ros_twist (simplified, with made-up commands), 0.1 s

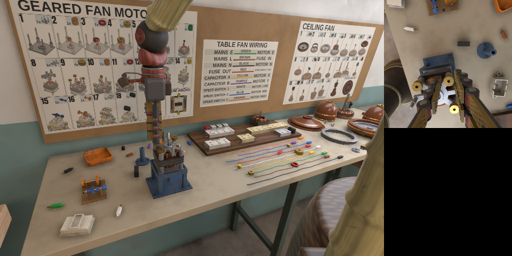R 408 474 171, -1 0 -100, 96 27 -1, 25. Camera -174 368 459, 91 -1 -41, 1 -100 4

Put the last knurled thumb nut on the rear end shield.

twist: {linear: {x: 0.002, y: -0.002, z: 0.109}, angular: {x: 0.00, y: 0.00, z: 0.00}}
gripper: {position: 0.025}
